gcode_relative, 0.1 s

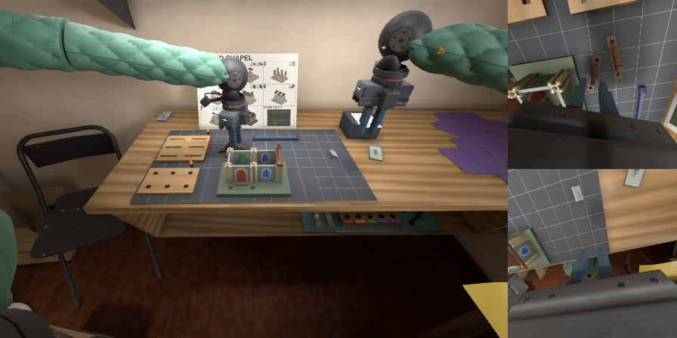R 692 -166 181, 0 0 -100, 22 -97 0, 19. L 700 205 82, 0 0 -100, 99 -16 0, 24. Camera 146 19 463, 74 17 -65, 22 -98 0

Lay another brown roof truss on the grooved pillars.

T1 G91 G1 X0.1 Y0.2 Z0.0
T2 G91 G1 X0.6 Y-1.2 Z-2.8 A-0.1 B-0.1 C0.2 S23.6
